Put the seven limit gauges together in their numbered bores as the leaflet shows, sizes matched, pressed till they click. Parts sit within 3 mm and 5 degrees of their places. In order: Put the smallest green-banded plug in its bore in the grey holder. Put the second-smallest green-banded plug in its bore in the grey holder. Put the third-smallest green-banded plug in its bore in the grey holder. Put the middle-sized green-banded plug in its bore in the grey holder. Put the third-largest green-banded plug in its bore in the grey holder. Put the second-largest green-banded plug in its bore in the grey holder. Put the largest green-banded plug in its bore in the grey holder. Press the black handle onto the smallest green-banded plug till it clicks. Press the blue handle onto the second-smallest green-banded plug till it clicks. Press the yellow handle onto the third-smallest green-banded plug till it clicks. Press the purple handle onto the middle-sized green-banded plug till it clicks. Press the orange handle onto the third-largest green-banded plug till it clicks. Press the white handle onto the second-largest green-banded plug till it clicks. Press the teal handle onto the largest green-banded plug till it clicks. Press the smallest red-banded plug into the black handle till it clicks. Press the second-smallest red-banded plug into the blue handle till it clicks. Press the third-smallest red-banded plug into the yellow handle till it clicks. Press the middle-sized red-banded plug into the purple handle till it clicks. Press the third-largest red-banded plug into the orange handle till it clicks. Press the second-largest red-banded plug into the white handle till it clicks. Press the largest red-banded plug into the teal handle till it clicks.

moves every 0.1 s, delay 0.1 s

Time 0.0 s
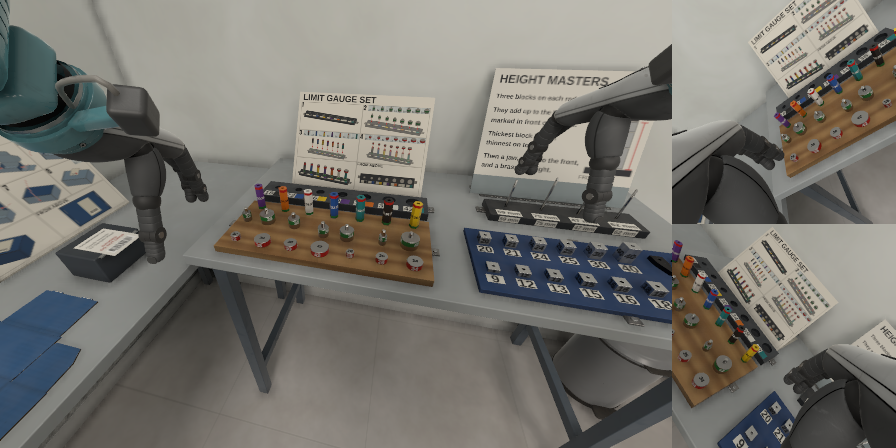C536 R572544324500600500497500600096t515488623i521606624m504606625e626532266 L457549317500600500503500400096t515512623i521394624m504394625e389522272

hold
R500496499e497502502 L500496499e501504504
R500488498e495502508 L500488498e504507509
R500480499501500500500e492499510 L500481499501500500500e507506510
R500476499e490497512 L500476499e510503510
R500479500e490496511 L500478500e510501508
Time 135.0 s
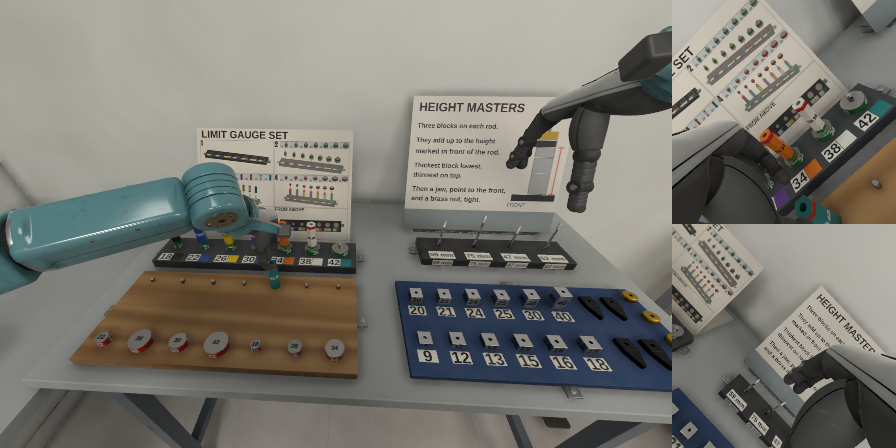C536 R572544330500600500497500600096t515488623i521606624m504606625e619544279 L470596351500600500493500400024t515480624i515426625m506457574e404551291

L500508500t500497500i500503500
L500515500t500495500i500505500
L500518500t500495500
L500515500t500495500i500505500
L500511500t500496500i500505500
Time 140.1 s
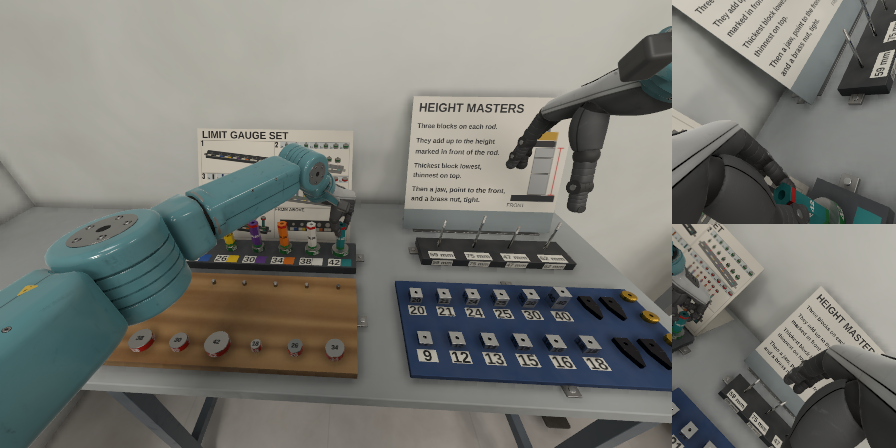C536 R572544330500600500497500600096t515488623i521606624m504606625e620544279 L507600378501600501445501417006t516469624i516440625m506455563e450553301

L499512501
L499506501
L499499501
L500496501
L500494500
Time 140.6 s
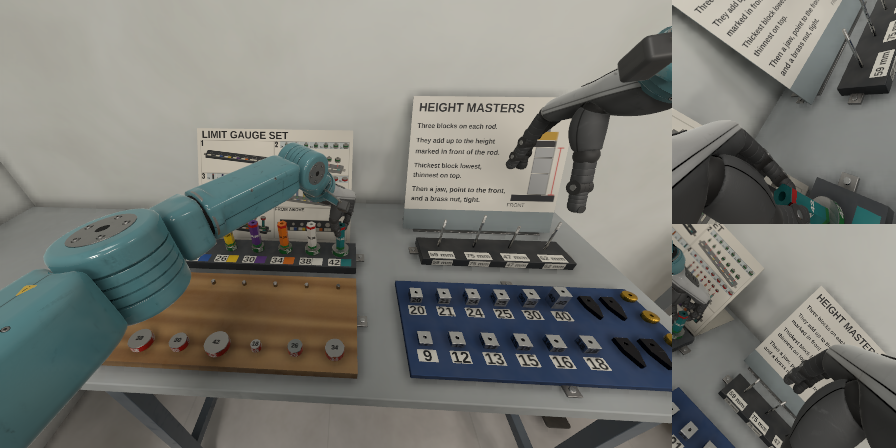C536 R572544330500600500497500600096t515488623i521606624m504606625e620544279 L507600378500600500445500417006t516469624i516440625m506455563e450552300

L500494500
hold
hold
hold
L500502499
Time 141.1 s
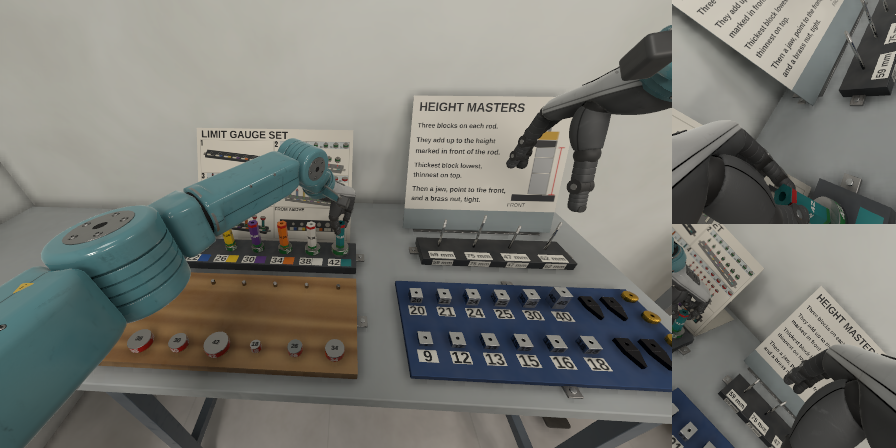C536 R572544330500600500497500600096t515488623i521606624m504606625e619544278 L507599378500600500445500417006t516469624i516440625m506455563e450552300

L500504499t501482494i503518493
L500504500t501483495i503517494
Lt501484495i503516494
Lt501485496
Li502515495
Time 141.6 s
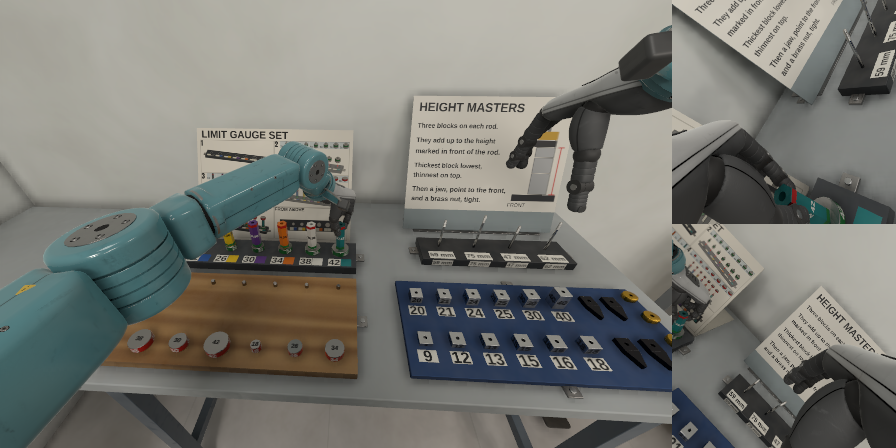C536 R572544330500600500497500600096t515488623i521606624m504606625e619544279 L507600378500600500445500417006t516469624i516440625m506455563e450552300

hold
Lt501485495i502514495
Lt501489497i502511497
Lt500496499i500504499
Lt500501500i500499500
Lt500501500
Lt500502500i500498500
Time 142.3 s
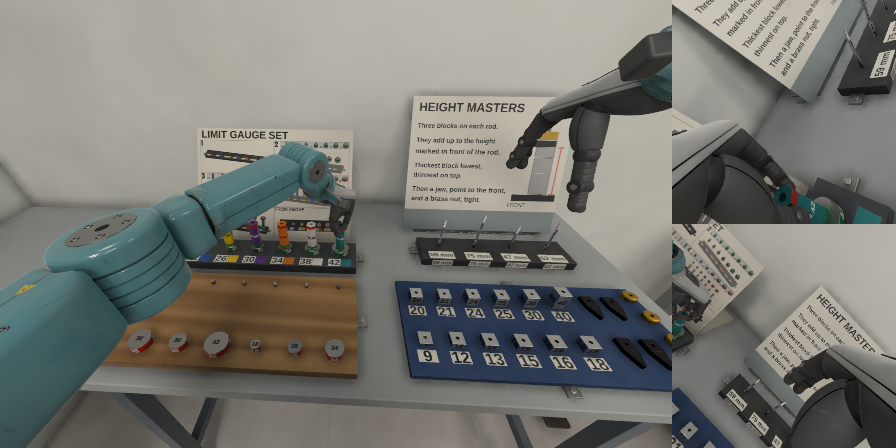C536 R572544330500600500497500600096t515488623i521606624m504606625e619544279 L507600378500600500445500417009t515471625i515439626m506455563e450552300

Lt500502500i500498500
Lt500505500i500494500m500500502
Lt500510500i500490500
Lt500507500m500501507
Lt500503500m500500506
Lm500500506
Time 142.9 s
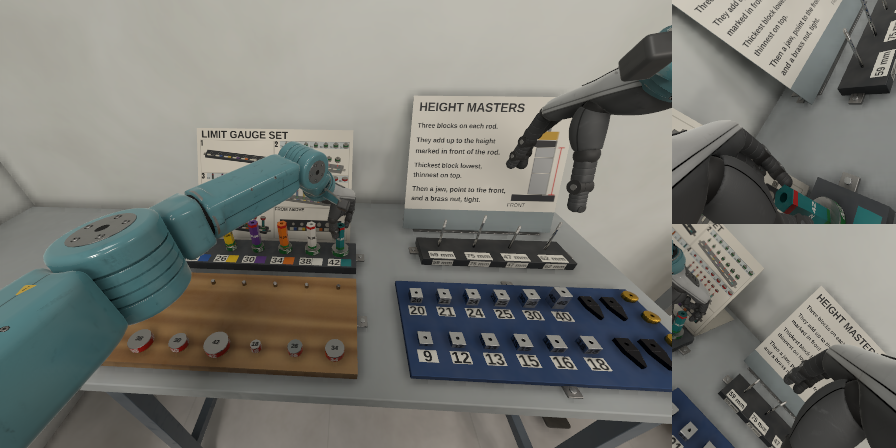C536 R572544330500600500497500600096t515488623i521606624m504606625e619544279 L507600378500600500445500417022t515480625i516429626m506456565e450552300

Lm500500505
Lm500501504
Lm500500502
L500498500m500500502
L500492500m500500501
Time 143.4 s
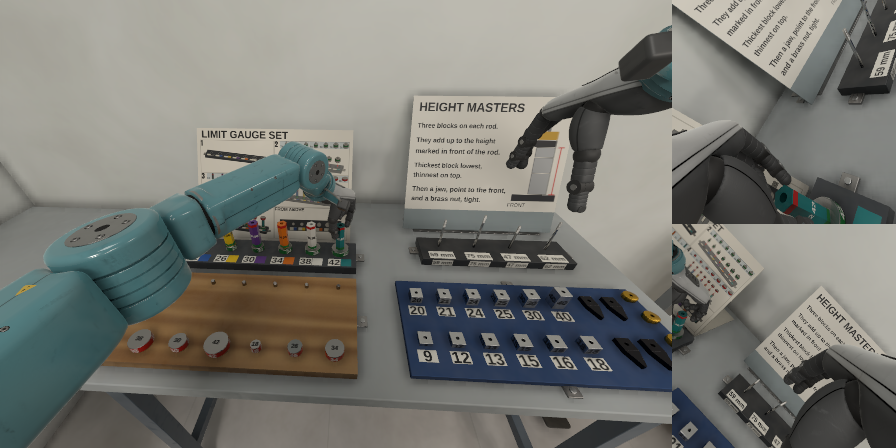C536 R572544330500600500497500600096t515488623i521606624m504606625e619544279 L507600378500600500445500417023t515480625i516427626m506456573e450552300

L499485499
L495480493500496500500
L490479484500492500500e469486502
L483488472500491500500e454488500
L477498462499491500500
